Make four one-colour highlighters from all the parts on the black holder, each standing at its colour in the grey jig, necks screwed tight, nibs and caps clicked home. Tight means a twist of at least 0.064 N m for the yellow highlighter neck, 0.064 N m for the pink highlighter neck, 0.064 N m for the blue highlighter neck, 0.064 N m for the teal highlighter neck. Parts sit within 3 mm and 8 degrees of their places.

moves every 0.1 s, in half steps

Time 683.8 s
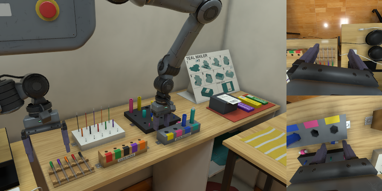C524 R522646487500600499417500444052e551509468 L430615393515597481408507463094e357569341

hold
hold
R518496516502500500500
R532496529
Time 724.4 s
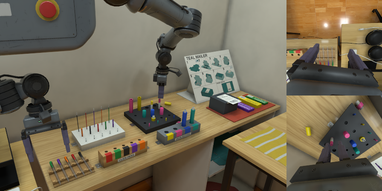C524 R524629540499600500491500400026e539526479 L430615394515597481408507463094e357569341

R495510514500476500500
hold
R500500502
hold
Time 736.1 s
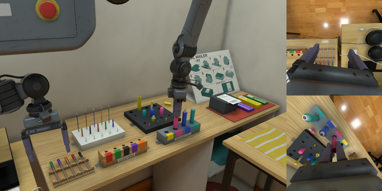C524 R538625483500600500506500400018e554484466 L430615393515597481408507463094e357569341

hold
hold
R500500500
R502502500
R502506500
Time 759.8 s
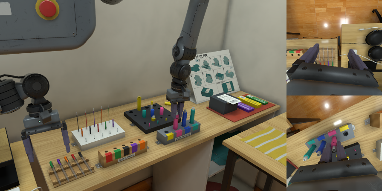C524 R538628483501600500404500474019e551485471 L430615393515597481408507463094e357569341

R498500500500610500500
R500500502500610502500
R500500502502600501510
R498500500502562500500
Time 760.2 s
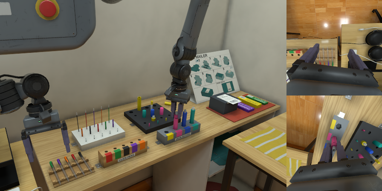C524 R538628483500600500414500552019e552485470 L430615393515597481408507463094e357569341

R498500500500522500500
hold
hold
R502500500
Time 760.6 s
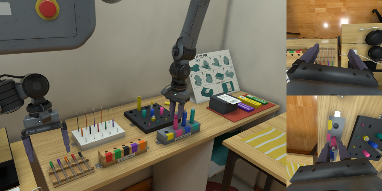C524 R537628483500600500420500560029e552485470 L430615393515597481408507463094e357569341

R502500500500492500500
R500500500500454500500
R500500500500412500500
R500500500500394500500
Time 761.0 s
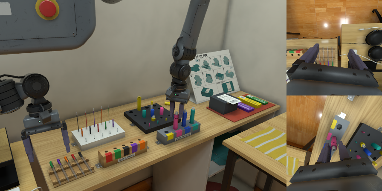C524 R538628483500600500404500529029e552485470 L430615393515597481408507463094e357569341

R500500500500392500500
R500500500500392500500
R500500500500390500500e494498510
R500500502500390500500
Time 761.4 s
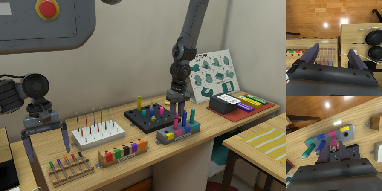C524 R538628483500600500414500449029e551485471 L430615393515597481408507463094e357569341

R500500500500392500500
R500500500500392500500
R500500500500390500500
R500500500500390500500
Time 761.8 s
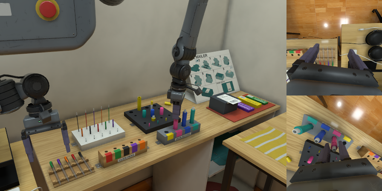C524 R538628483500600500481500402029e550484473 L430615393515597481408507463094e357569341

R500500500500392500500
R500500500500392500500
R500500500502392500500
R500500500502390500500e493494512
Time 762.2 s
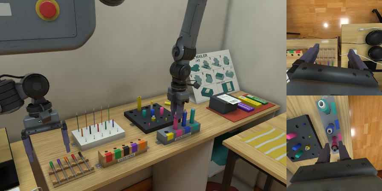C524 R538628483500600500550500414029e549484474 L430615393515597481408507463094e357569341

R500500500500390498500
R500500500500392498500
R500500500500392500500
R500500500500392500500
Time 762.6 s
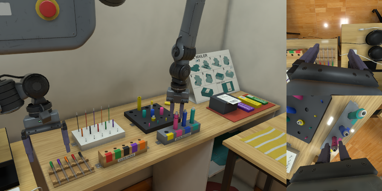C524 R538628483500600500599500490029e548484476 L430615393515597481408507463094e357569341

R500500500500390500500
R500500500498390500500e488498517
R500500500500392500500
R500500500500392500500
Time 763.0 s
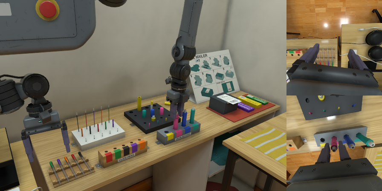C524 R538628483500600500575500567029e546483479 L430615393515597481408507463094e357569341

R500500500500398500482
R500500500500438500500
R500500500500478500500
hold
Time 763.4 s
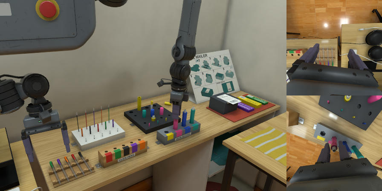C524 R538628483500600500534500594029e544483481 L430615393515597481408507463094e357569341

hold
hold
hold
hold
R500498500500546500500
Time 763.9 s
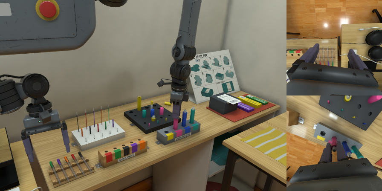C524 R538628483500600500538500592019e544483481 L430615393515597481408507463094e357569341

R500498500500594500500
R500500500498608500500
R500500500500608500500e508502490
R500500498500610500500
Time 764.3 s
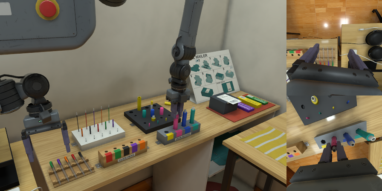C524 R538628483500600500594499535019e547483478 L430615393515597481408507463094e357569341

R500500498500610500500
R500500500500608500500
R500500500500608500500
R500500500500608500500
